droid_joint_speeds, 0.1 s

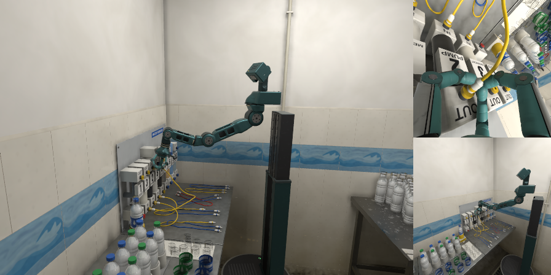R joints -6 59 49 -7 -96 -78, 702 133 325, 26 56 -79, -4 82 57, 9, tips 0 -20 138, 9 5 135, -8 4 135. Torso joints 827. Base. Camera 482 1712 849, -5 -98 -20, -100 5 1

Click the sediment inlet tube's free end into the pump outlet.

[0.00, 0.03, -0.02, 0.00, 0.00, 0.00, 1.00, 0.000, 0.000, 0.000, 0.000, 0.000, 0.000, 0.000, 0.000, 0.000, 0.000, 0.000, 0.000, 0.00]
